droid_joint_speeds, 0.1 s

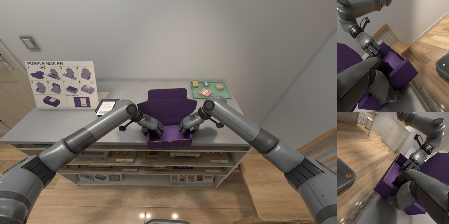R joints 38 41 -41 97 84 -75 -54, 528 -82 884, 1 -1 -100, -14 99 -1, 11, tips 17 36 122, 25 63 124, 6 63 123, -14 63 120. L joints 30 45 -37 101 84 -69 -52, 521 110 868, 1 -5 -100, 1 100 -5, 44, tips 17 -17 124, 26 -77 125, 6 -77 124, -15 -77 121. Torso joints 693. Base. Camera 126 5 1451, 70 4 -71, 5 -100 0

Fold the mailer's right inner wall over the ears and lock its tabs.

[0.00, 0.00, 0.00, -0.01, 0.00, 0.00, -0.01, 1.00, 0.000, 0.000, 0.000, -0.002, -0.015, -0.002, 0.000, -0.009, 0.000, 0.000, 0.000, 0.000, 0.00, 0.00, 0.00, 0.00, 0.00, 0.00, 0.00, 0.70, 0.000, 0.000, 0.000, 0.000, 0.000, 0.000, 0.000, 0.000, 0.000, 0.000, 0.000, 0.000, 0.001, 0.000, 0.000, 0.00]
